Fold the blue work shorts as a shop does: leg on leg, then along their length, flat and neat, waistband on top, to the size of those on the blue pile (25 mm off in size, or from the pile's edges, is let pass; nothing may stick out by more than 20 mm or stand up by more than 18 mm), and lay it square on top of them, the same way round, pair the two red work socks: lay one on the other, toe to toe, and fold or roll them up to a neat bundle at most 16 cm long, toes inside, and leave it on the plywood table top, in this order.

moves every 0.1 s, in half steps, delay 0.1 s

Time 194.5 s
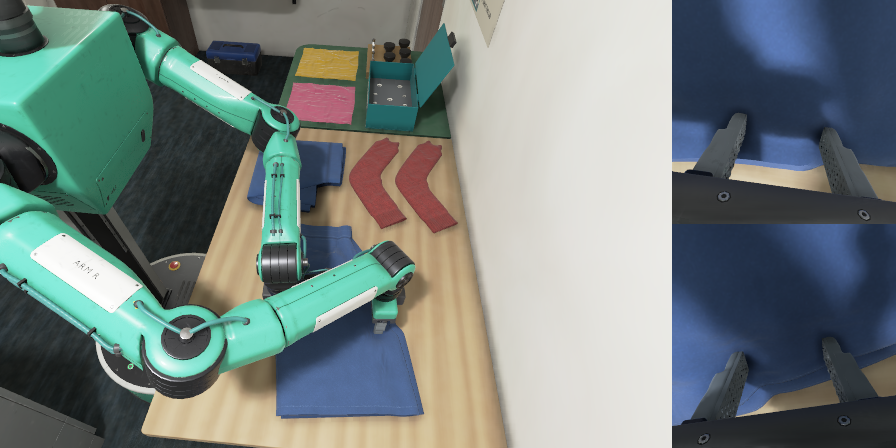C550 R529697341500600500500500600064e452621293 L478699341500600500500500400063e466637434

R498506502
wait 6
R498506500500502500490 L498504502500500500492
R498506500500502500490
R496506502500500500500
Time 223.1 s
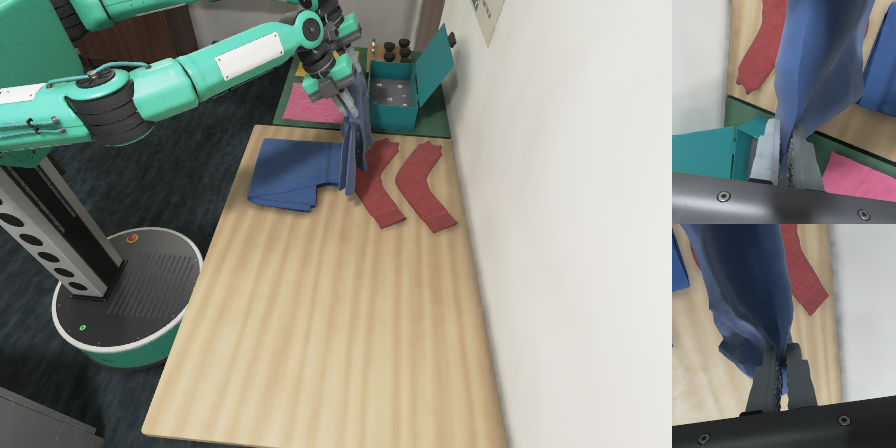C550 R513627433553585496584447492007e411587378 L518627484549587495413549507008e415590541

R496524494 L496526496e502508496
R494526494 L496524496
R494526496 L494526496500500498500
R494526496 L494526496
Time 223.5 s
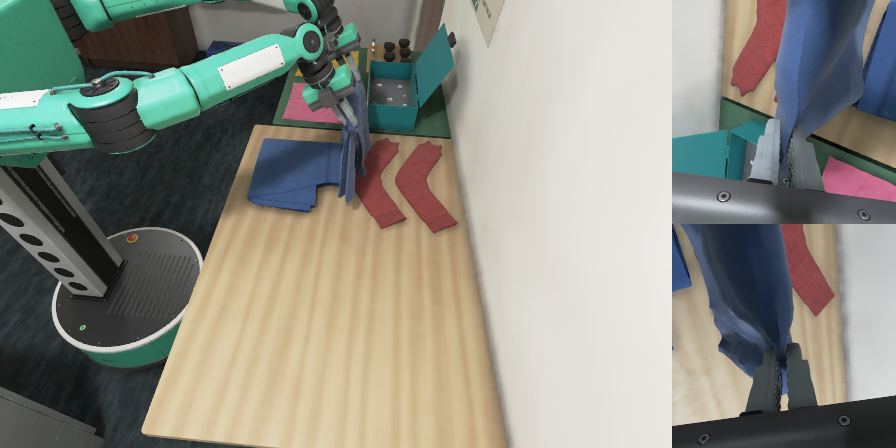C550 R513632433553585496584447492007e411589376 L517633483549587496413549507008e414591541

R492528496 L494528496
R490530496 L492526496
R488528497 L488526497500500498500
R484524499 L486524499500500496500
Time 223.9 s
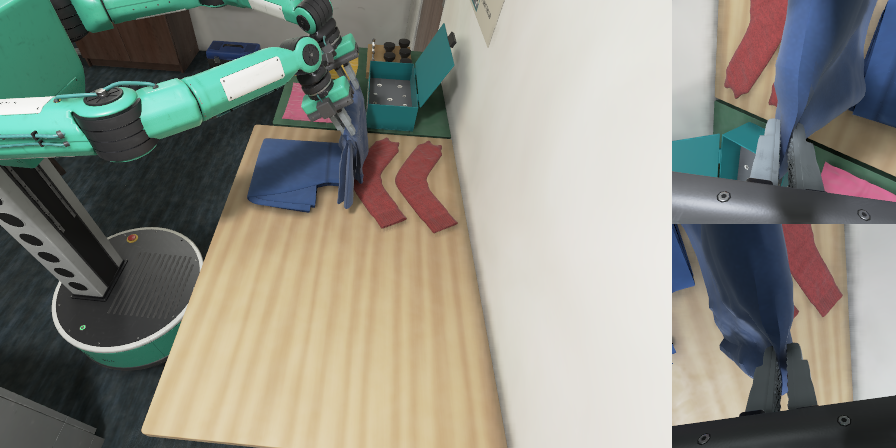C550 R512638433553585496584447492007e411592375 L517639483550587495414550507008e414594542

R480516499 L482518501
R478512499 L478512501500502498500
R472508501 L472508501500502498500
R468508503 L468506503502500496500
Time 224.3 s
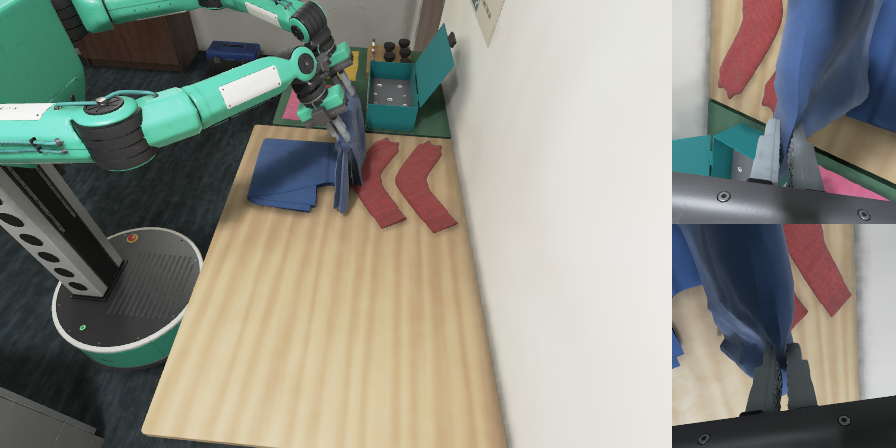C550 R509643433553585496584447492007e411594371 L514644483551586495415552507008e413597546

R466506504 L466506504
R466506504 L468506501500500498500
R468506501 L468508503
R470508501500500500500 L468508503e491502516
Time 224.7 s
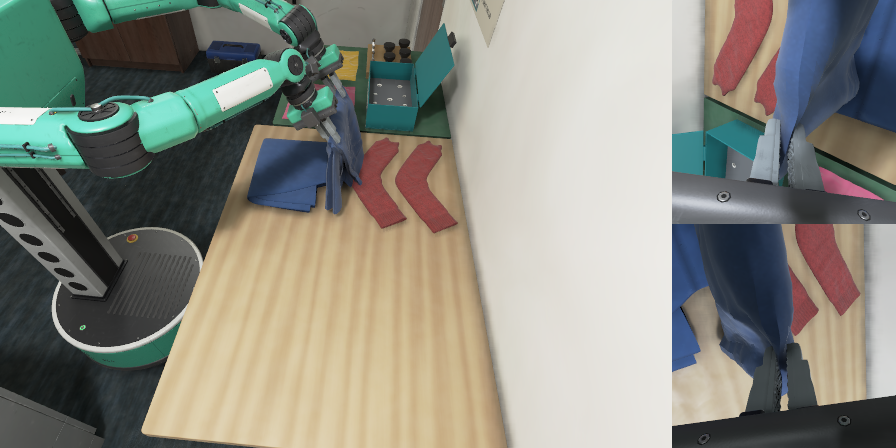C550 R503645434553585496584447492007e411594367 L507646484553585495416553507008e410598551

R470508501 L470506503500502498500e489500517
R470506501e500502492 L470504501
R474506499 L474506501
R480498501 L480500499500500498500
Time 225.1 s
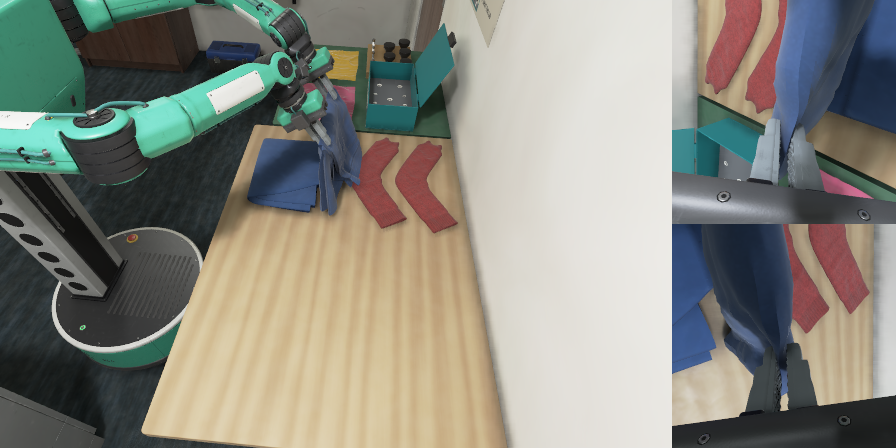C550 R497648435553585495584447493007e410594364 L501648485554584495416554507008e407598556

R482504501 L484504501
R490500500 L490500500
hold
L496498498502500500500
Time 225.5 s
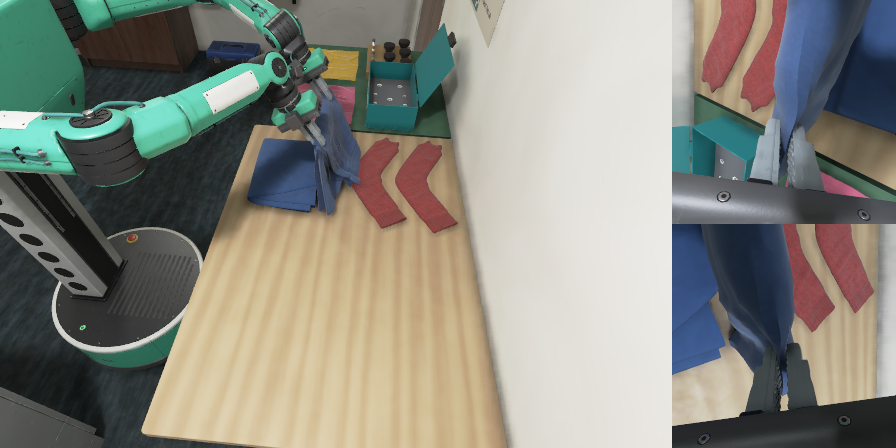C550 R494648435553585496584447493007e410593362 L499649486554584494416555507008e406598558

L498496498
hold
hold
hold
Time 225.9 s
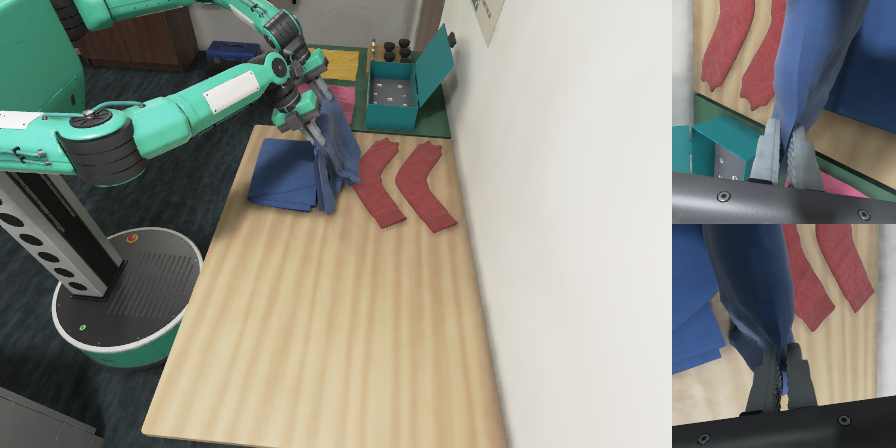C550 R494648435553585496584447493007e410593362 L499649486554584495416554507008e406598558

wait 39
R494498498 L494498498500500498500
R488500499 L488500501
R478504499 L478504501500498498500
R470508501 L470506501500500496500
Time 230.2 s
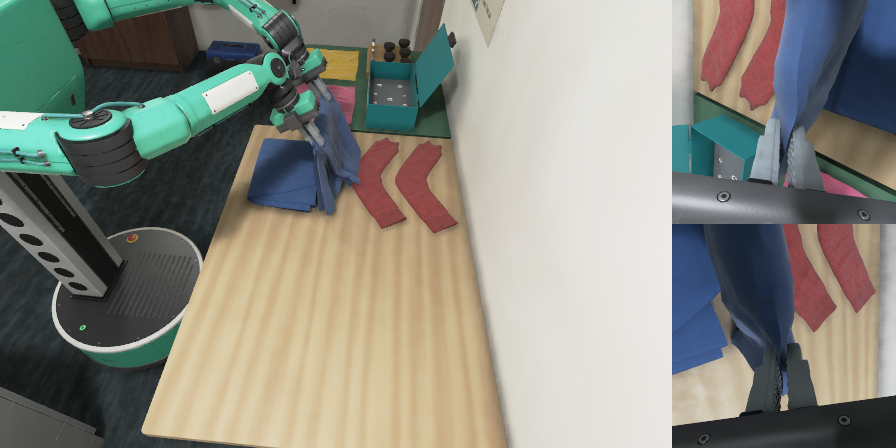C550 R493648435553585496584447493007e410593362 L497649486555584495417555507008e405598559

R464510502 L464510502
R462514502 L462514502500500496500
R460516502 L462518502500500496500
R462518502 L462518502500500496500
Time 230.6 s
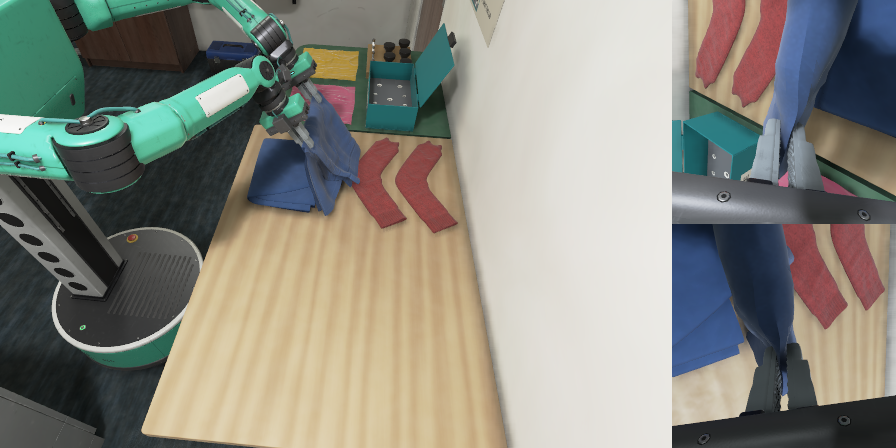C550 R486652436553585495584447493007e410594359 L490652487557582495418557506008e402600563

R464520502 L462520502500500496500
R464522502 L464520504500500494500
R464524502 L466524502
R466524502 L466524502502500496500
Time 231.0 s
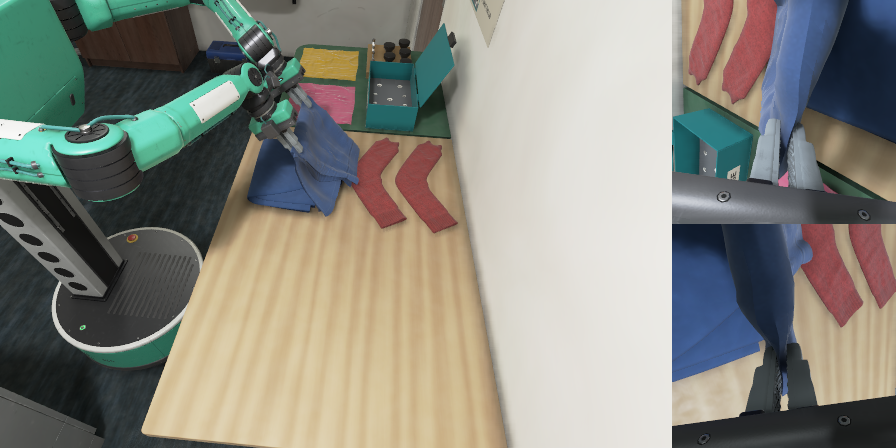C550 R479656437553584496584446493007e409596357 L483657488560580495420560506008e398602567

R470524501 L470522501
R476520501e500526494 L474520501500500496500
R482514501e498534494 L482514501
R488508499e500528500 L488508501
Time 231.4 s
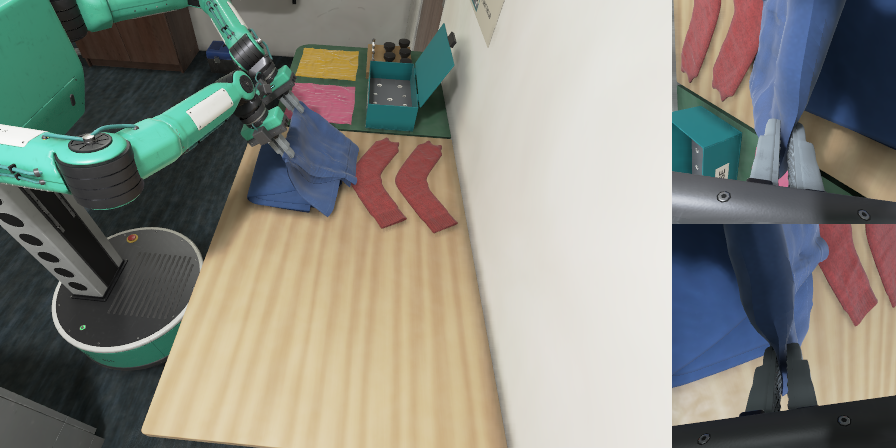C550 R473662438553585496584447493007e409601355 L477663489561579495421562506008e395606570

R494502498
L496500498
hold
hold
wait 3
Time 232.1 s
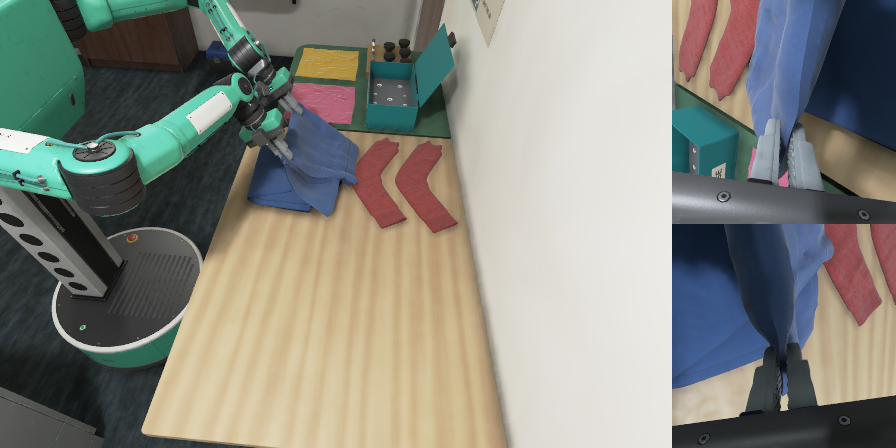C550 R473663438553585495584447493007e409603355 L477663489561579495421561506008e395606570

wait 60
R494498498 L496500498
R492500498 L494502498502502498500
R490504498e498522496 L490504498
R488508499e498530498 L486506499500500496500
R482512499e498534498 L484510499500500496500
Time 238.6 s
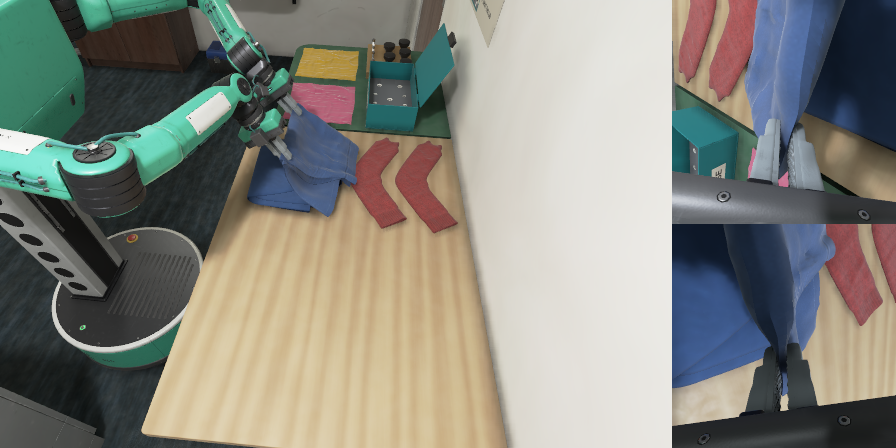C550 R472663438553585495584447493007e409604354 L476664489562579495422562507008e395606571

R480512501500498500500e496540496 L480514499500500496500
R478516501e494546494 L478514501500500496500
R480514499502500500500e494540496 L478514501500500496500
R478516499e494538498 L478516501500500496500
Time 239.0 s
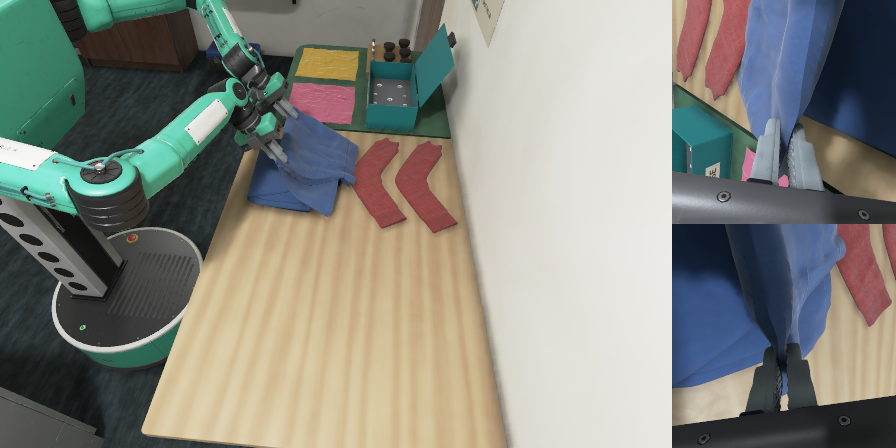C550 R469666438553585496585447494007e408612353 L473667489564577495423564506008e393608572

R478516499e494538500 L480516499500500496500
R480518499e494538502 L480516499500500496500
R480518499e492538498 L480518499500500496500
R478518499e492536500 L480518501500500496500
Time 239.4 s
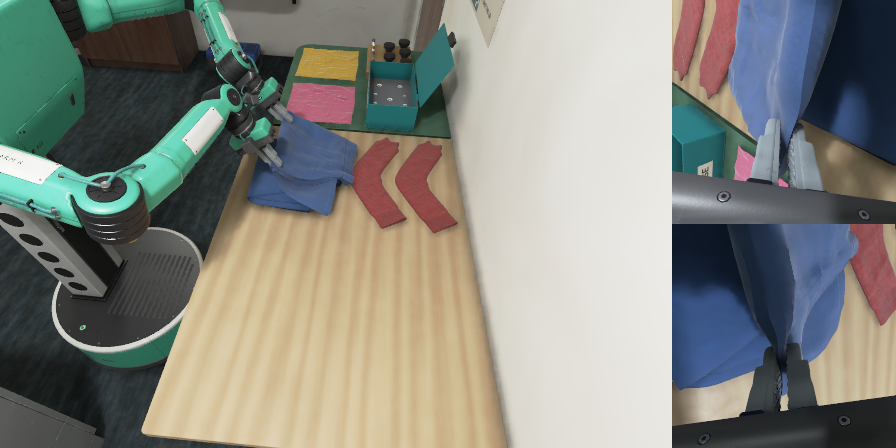C550 R465670439553585496585447493007e407619352 L469672489566575494425566506008e391611574

R478516499e492534500 L478516501500502496500
R480518499e492532502 L478518501502502496500
R480520499e490534502 L480518499500500496500
R482518499e490532502 L482518497500500496500
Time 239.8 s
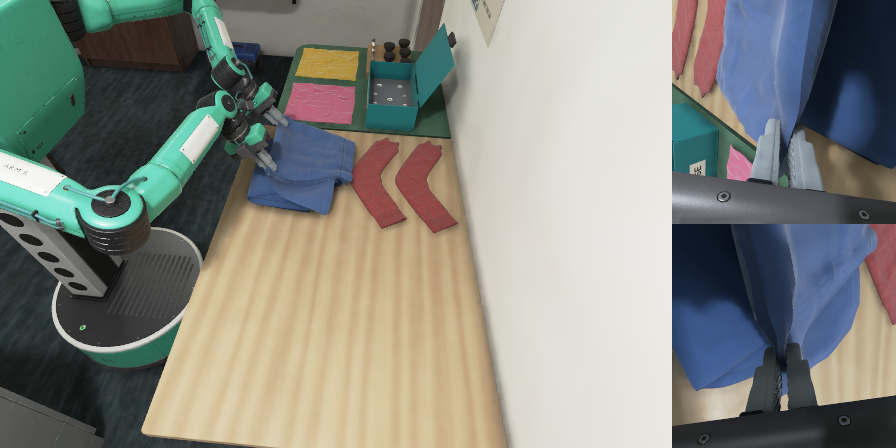C550 R460675439553585496585447493007e404628352 L464676490568573494427568507008e389614575

R480518499e490532502 L480518499500500496500
R480518501e490532502 L480516501500500496500
R480518501e490532502 L480518501500500496500
R480518501e490530502 L480518499500500496500
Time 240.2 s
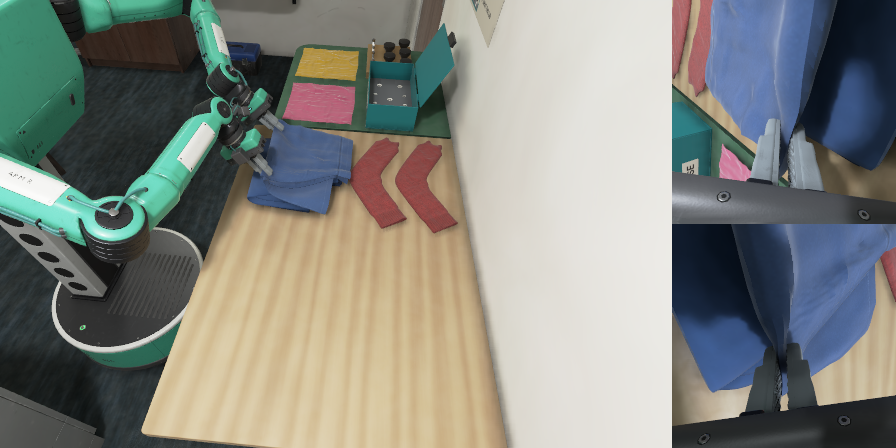C550 R457680439553585496585447493007e402635352 L461681490569572494429570506008e387616576

R480516499e488530503 L480518499500500494500
R478518499e488528503 L480516501500500494500
R480516499e488526503 L480516501500500494500
R482514499e490522502 L482514501500500494500
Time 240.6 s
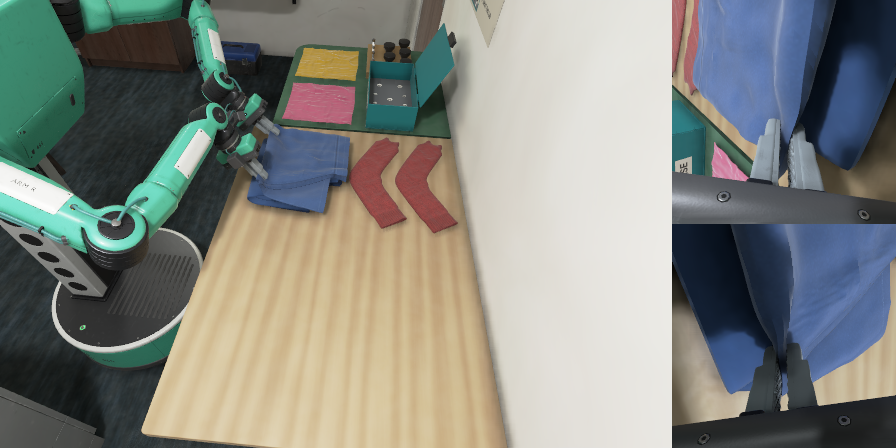C550 R453683439553585496585447493007e400639352 L458684490572569494431572506008e386618577

R486510499e492518502 L486510499
R490508500e494514502 L490506498502500496500
R492502500 L494502498
hold
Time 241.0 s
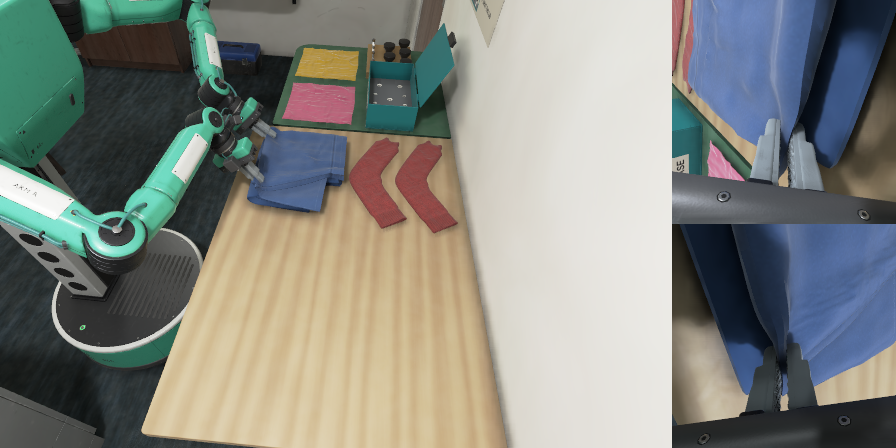C550 R451686440553585496585447493007e398643352 L455687490574567494433574506008e385621577

R496498498
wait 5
L498498500
hold
hold
hold
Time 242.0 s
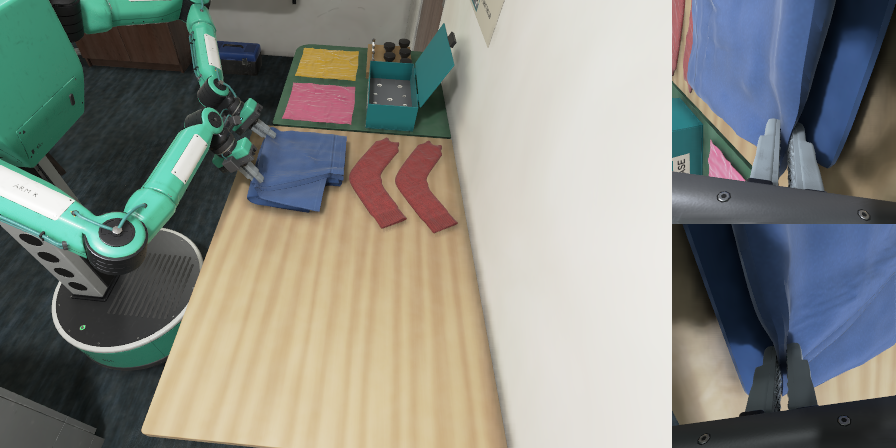C550 R450686440553585496585447493007e398643352 L455688490574567494433574506008e385621577

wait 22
R494500498 L496498496
R490500496498502500500
R488502497e494514504 L492500496
R490502498 L492500498
R492502498 L492500498
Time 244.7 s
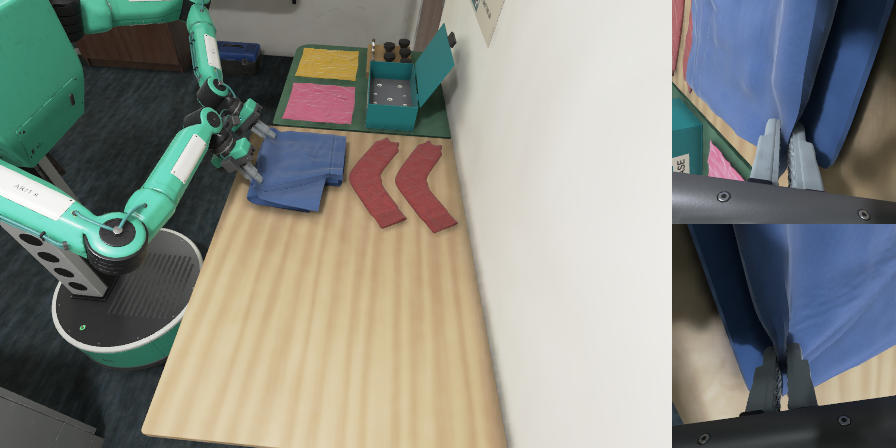C550 R449687440553585495584447493007e398644352 L454688490574567494433574506008e385621577

R494498498
hold
hold
hold
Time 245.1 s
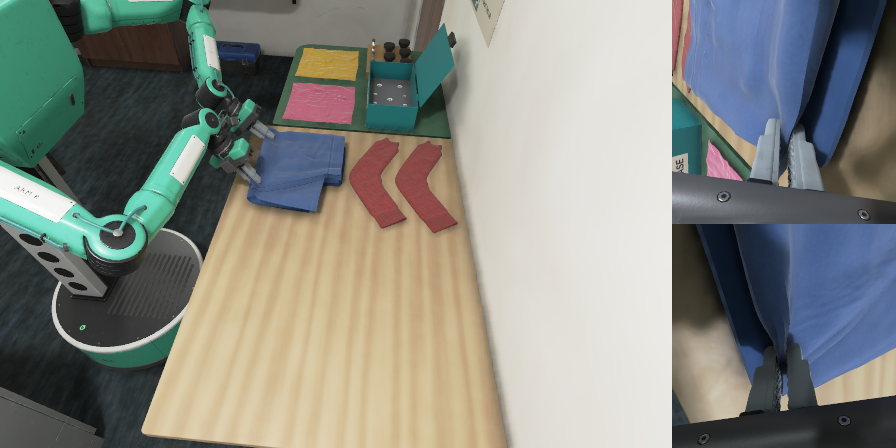C550 R448687440553585495584447493007e397645352 L454688490574567494433574506008e385621577

R500494498502500500513 L496494500498498500512
R502492498502500500527 L496490500498498500526
R498490498 L494488500
R494490498500498500515 L490486498500500498513
R490490500 L486486499
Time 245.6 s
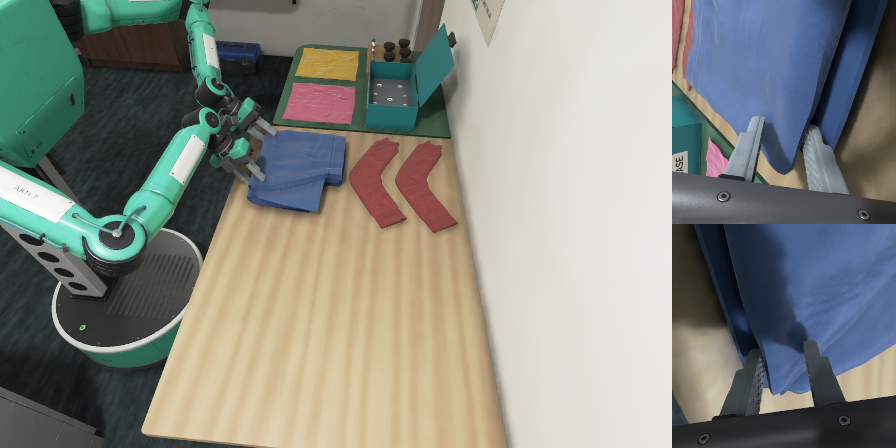C550 R448686440553585496584447493043e397645352 L453687490574567494433574505044e384621578

R486490501500496500500 L484488499500500500500
R482492501500494500500 L482490501
R480492499500492502500 L480490501
R480490499500488506500 L480486501500500506500
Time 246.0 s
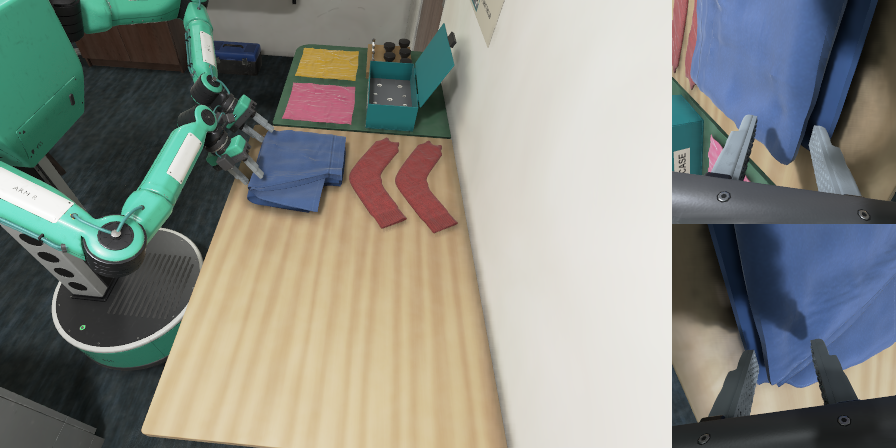C550 R446685440553585498585447496045e397645350 L450685491574567494433574505046e382620579

R480482499501486512500 L482482499501500512500
R486474499501486516500 L486474499501500516500
R492468498501488518500 L490468498503500518500e510466502
R496468498499490516500 L496466500503500516500
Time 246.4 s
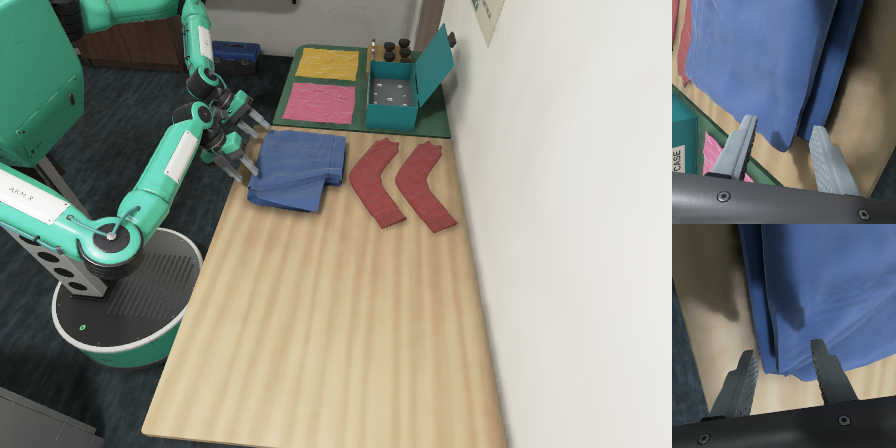C550 R443682440546589502589454503045e398643349 L447682491569572494428569505046e382617580

R498472498499494514500 L498472498503500514500
R498482500498496508500 L498482498500500510500
hold
hold
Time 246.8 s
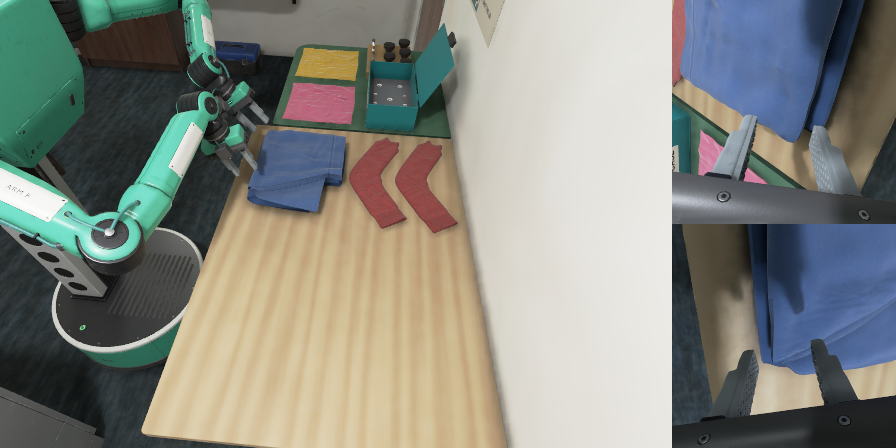C550 R443676440537593504592463508045e399639349 L447676491562579495422562506046e384612580

hold
R498498498500498502500 L500498500
R498498498498494502505 L502498500500500502504
R500498500496488502500 L504498500500500506500
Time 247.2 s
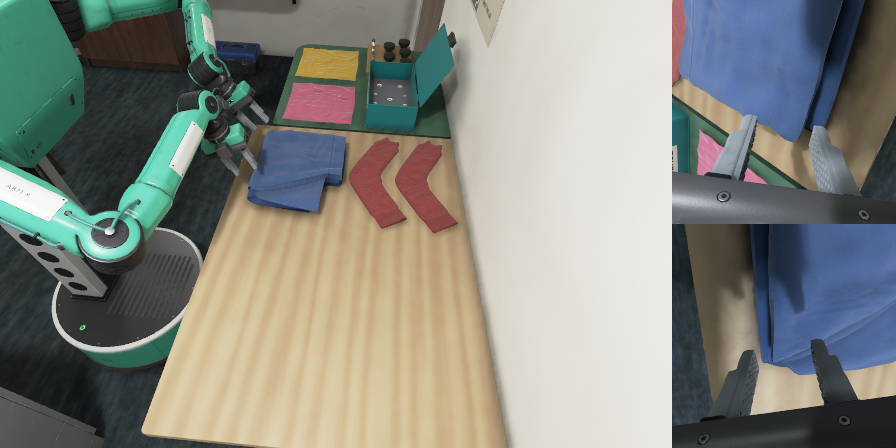C550 R443676440536593504593464511050e400639349 L447676491561579495421561505047e384612580

R502500502494484504505 L508498500500502510507
R502500504494478506500 L512498499503502512500
R502498506492472508505 L514496499503500514504
R502498506490470508500 L516498501503500516500
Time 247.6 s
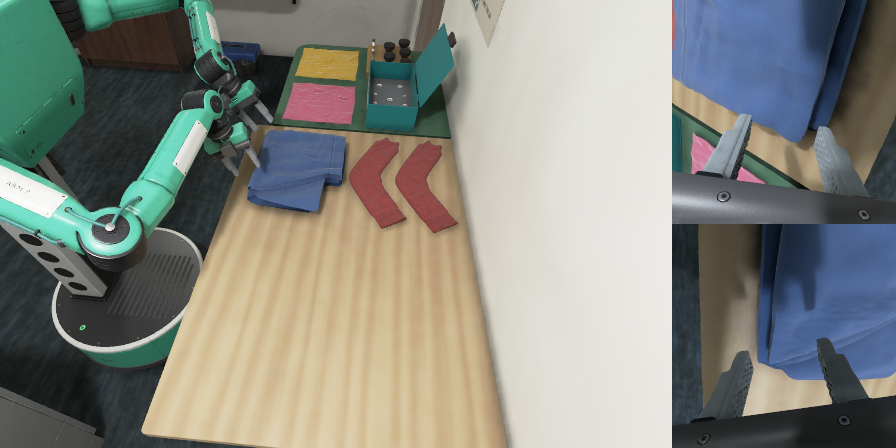C550 R443676441531595505591469527060e401637350 L450676491554584495416554507058e386610578

R502498506490470508505 L516498501501502516504
R500500506490468508500 L518498503501502516500
R502500506488468509505 L518498501503500516505
R502498504488470509500 L518498501503500516500
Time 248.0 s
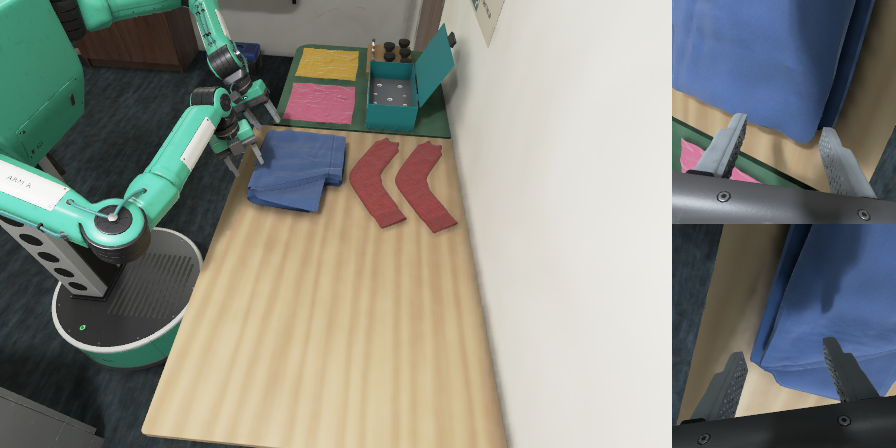C550 R444677443524597503584478549070e403633353 L454676492543590496410543508067e389609576

R502498504490470508506 L518498501503502516504
R500500506490468508500 L518498501501502516500
R500498508490468508505 L518498499501500516505
R502498506490468508500 L520500501503500516500
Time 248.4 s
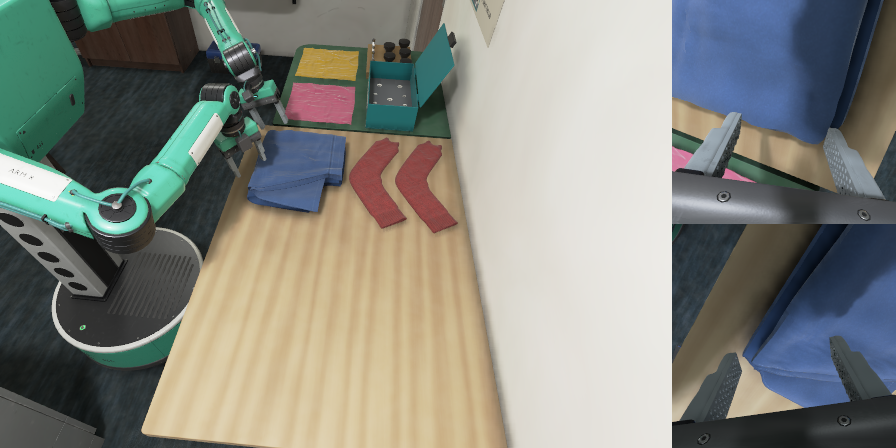C550 R445677444518598501573486566081e404631355 L457676492533594497406534509076e392608574

R502500506492470508504 L520500501503500516503e525488477
R502500506494468508500 L522500501501500516500e527492473
R502500508498468506505 L524500501501500516504
R502502508498468506500 L524504503503500518500
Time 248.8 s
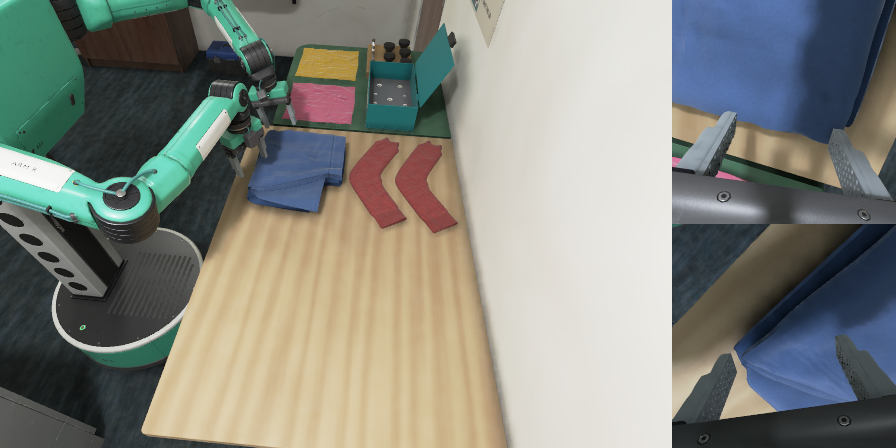C550 R446677446511599499557495582090e406628359 L462677493522598498403522509083e396606569

R500504510498466506504 L526506503503500516503
R500506510498466508500 L526508501501500516500
R500508508498468508504 L520512499501500516500
R500510508498468506500 L514516499503500514500
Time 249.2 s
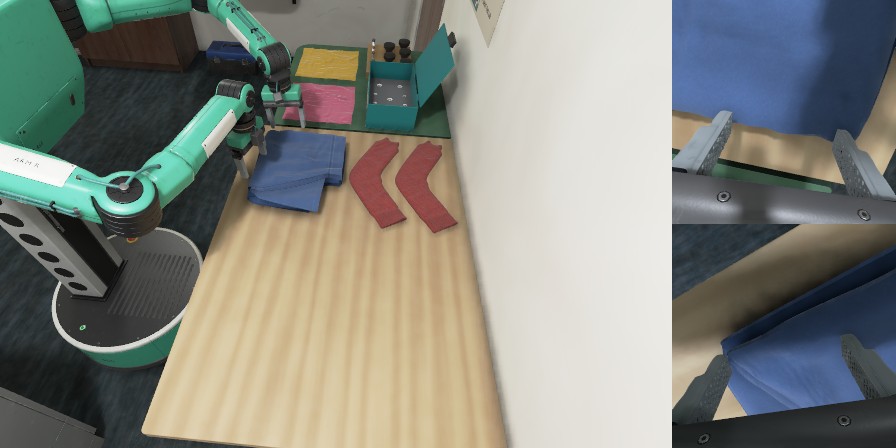C550 R447679448505600500533499594098e407627363 L469679494508600499401508509086e402607562

R500514508498468506500 L508520498503500512500
R500520506500474506500 L504526498500500508500
R498524504500480504500 L502528500500500504500
R498526502500486502500 L500522500
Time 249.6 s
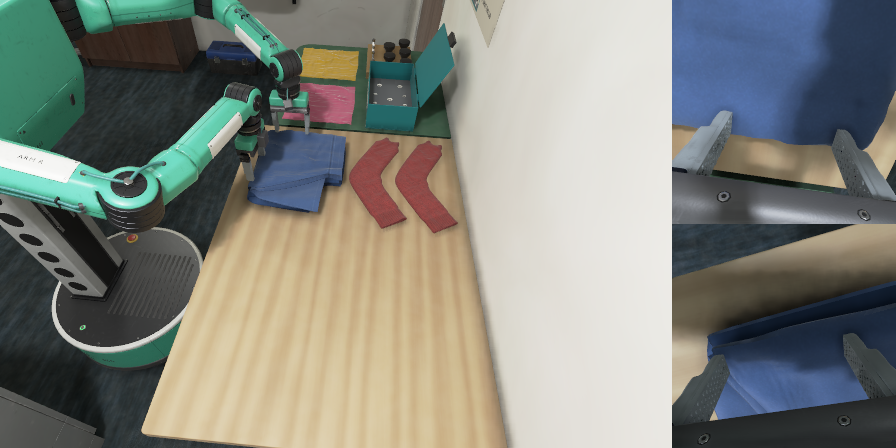C550 R447682450501600500515500599098e407627365 L470684494501600500400501509086e404609559

R498522502500492502500 L498512498500500502500
R498512500 L498504498
hold
hold
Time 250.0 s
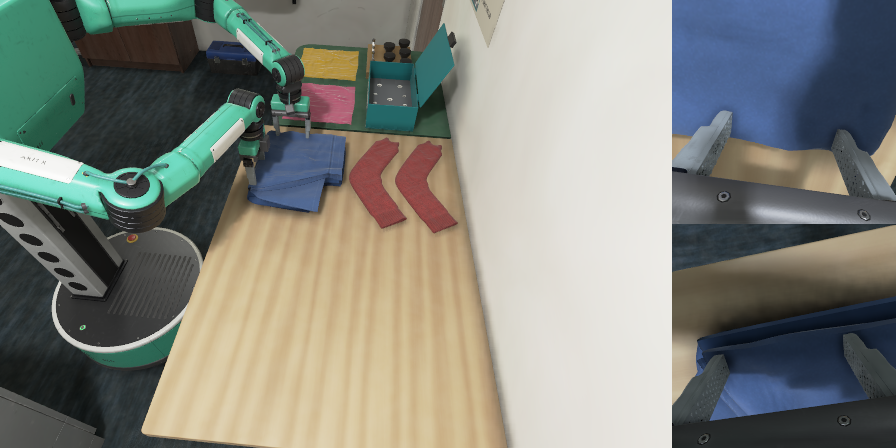C550 R447686451500600500510500599098e407629367 L470687494500600500400500510086e405611558

hold
R498500498 L498500498
R498504498 L498502498
R498506498 L498506498
R498508498 L498508498
R498508498 L498508498
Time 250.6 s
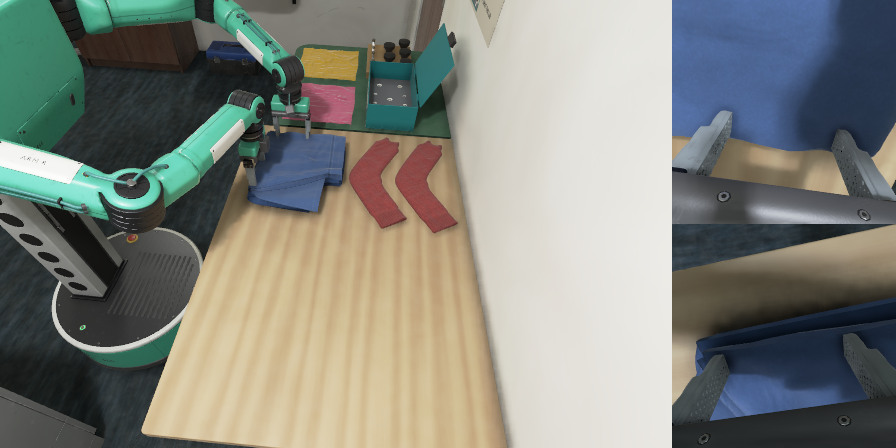C550 R447687450500600500510500599098e407630367 L470688494500600500400500510086e405612558

R498508498 L498508498
R498506498 L498508498
R498506498 L498508500
L498508500
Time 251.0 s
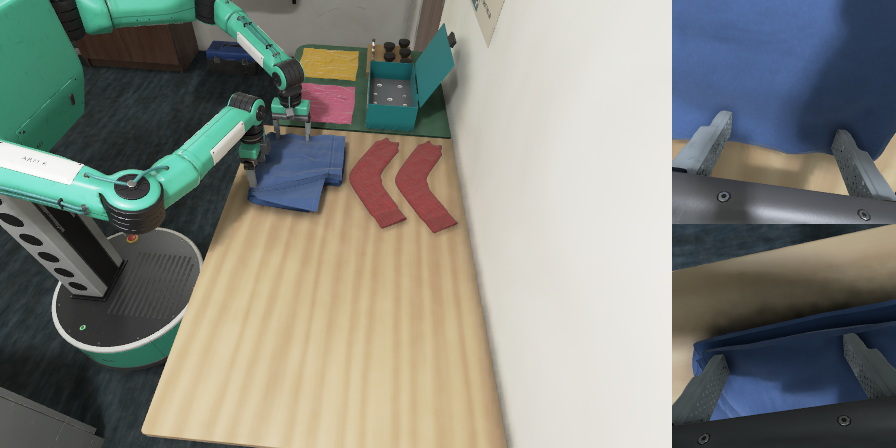C550 R447689450500600500510500599098e406630367 L470690493500600500400500510086e405613557

R496504498 L498508500
R496504498 L500506498502500500503
R498506498 L500502498502500500503
L498502498500500498497
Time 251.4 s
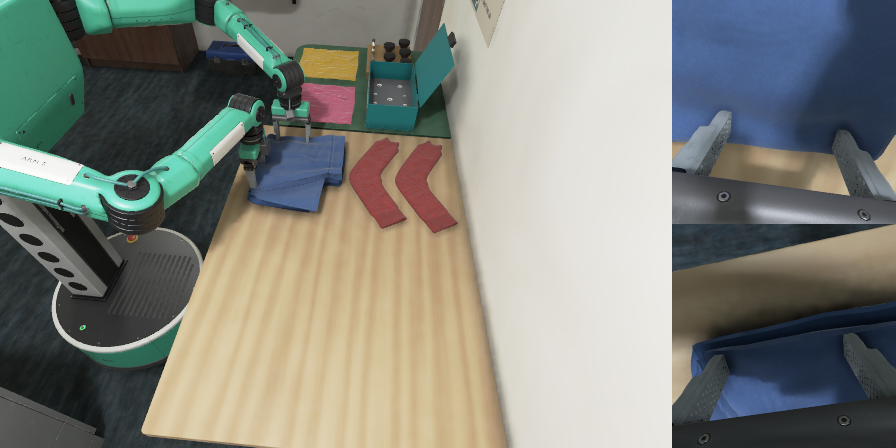C550 R447689451500600500510500599098e406631367 L470692494500600500400500510089e405613557

R498504498 L498504500
R496504498 L498504500
hold
R498504496 L498502498
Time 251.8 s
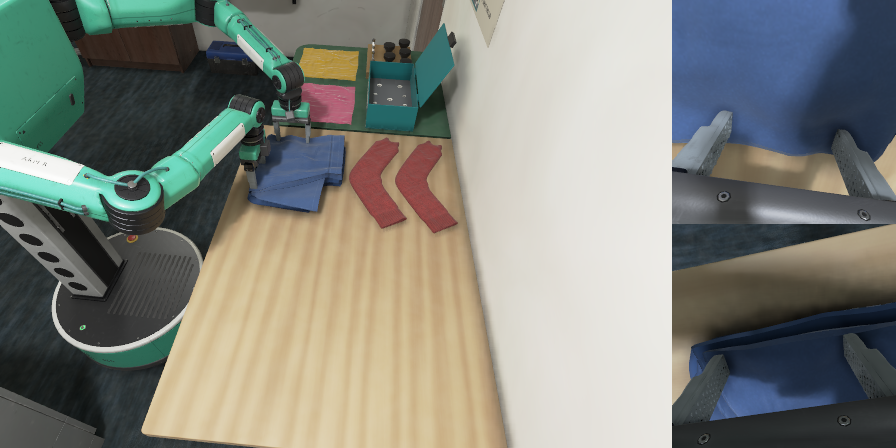C550 R447690451500600500510500599098e406631367 L470692494501600500400501510086e405613557

hold
L498502500500500500503
hold
hold
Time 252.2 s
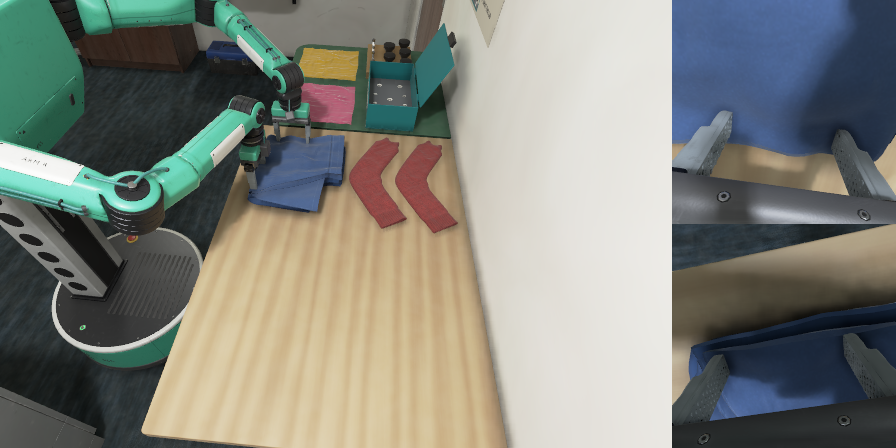C550 R447691450500600500510500599098e406631367 L470693494500600500400501510088e405614557

L498500498502500500497
hold
hold
L498500500500500500509
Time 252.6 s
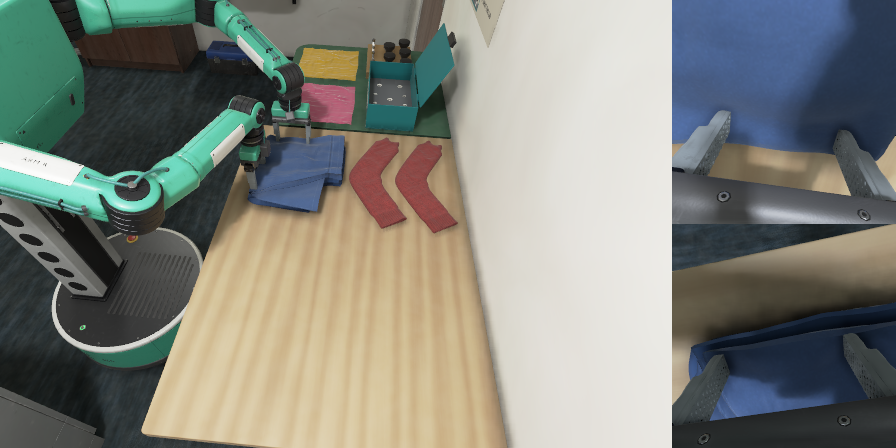C550 R447691450500600500510500599098e406631367 L470693493500600500400500510089e405614557

hold
hold
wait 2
R498502498 L500502498
R498504498 L500504498
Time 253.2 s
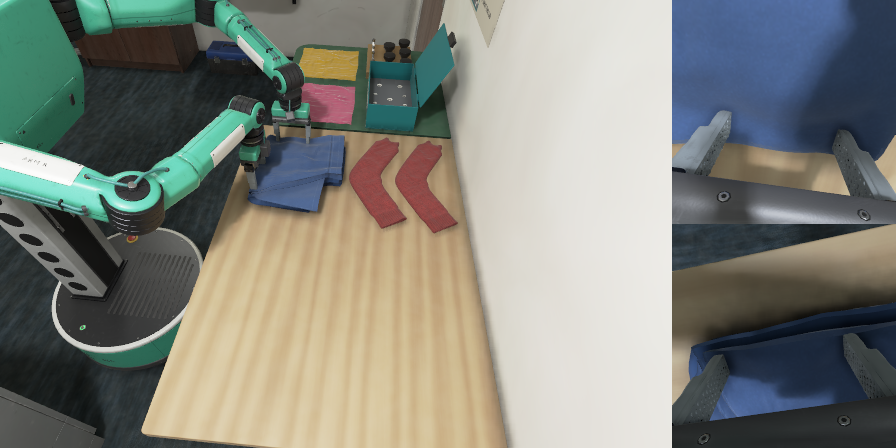C550 R447691450500600500510500599098e406631367 L470693494500600500400500510088e405614557

L498504498
R498504498 L498504500
R496504498 L498504500
R496506496
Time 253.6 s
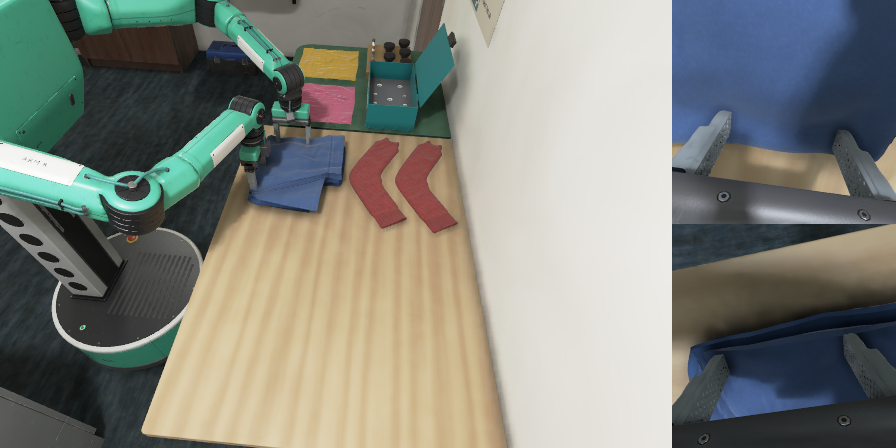C550 R447691451500600500510500599098e406631367 L470693494500600500400500510088e405614557

L498504498
L498506498
R498504498
hold
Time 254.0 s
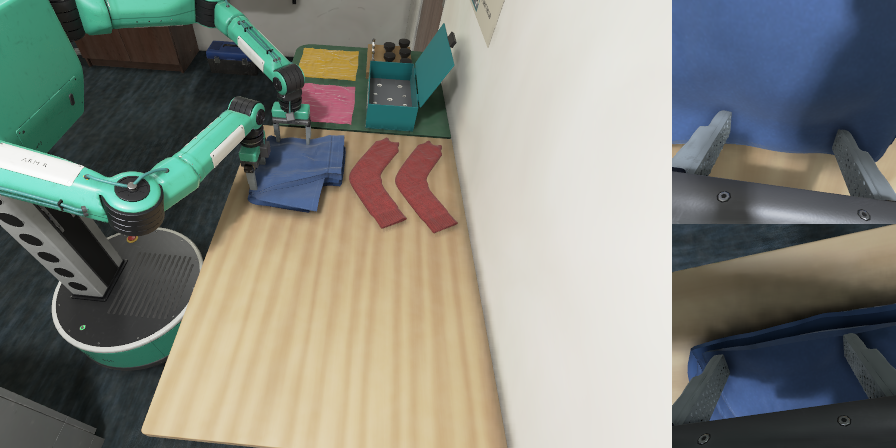C550 R447691451500600500510500599098e406631367 L470694493500600500400500510088e405614557

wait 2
R498500496 L498500500
R498494496 L498494500
R498486498498498500500 L498486498
R498478498 L498478498
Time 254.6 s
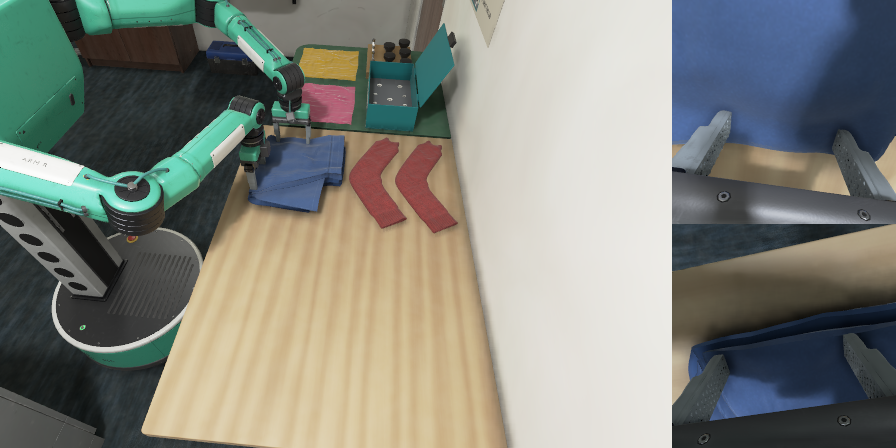C550 R447691450500600500510500599098e406631367 L470693494500600500400500510088e405614557

R498472500 L498470498
R498470504 L500464500
R499470512 L506464498
R499472520 L514466497
